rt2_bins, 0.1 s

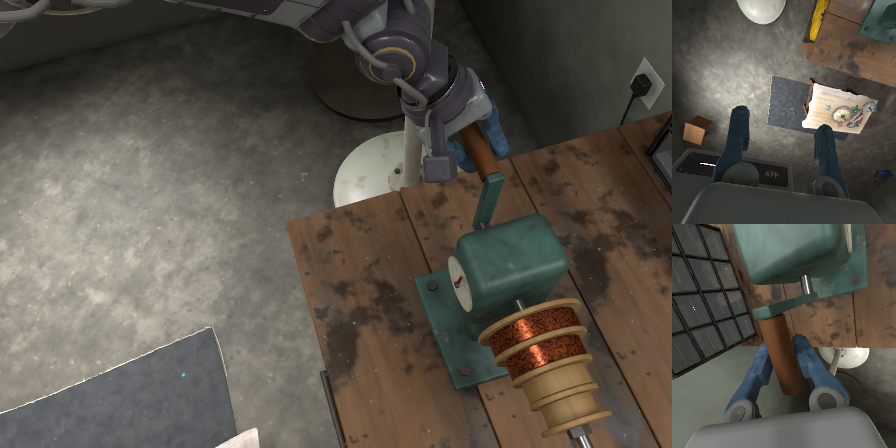R 570 -292 245, 48 -23 -85, -87 0 -49, 18. L 306 -60 477, 0 0 -100, 0 -100 0, 72. Camera 367 -598 759, 6 47 -88, 96 -27 -8

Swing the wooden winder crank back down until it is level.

0 120 128 127 127 119 128 191 128 128 128 128 128 128 0
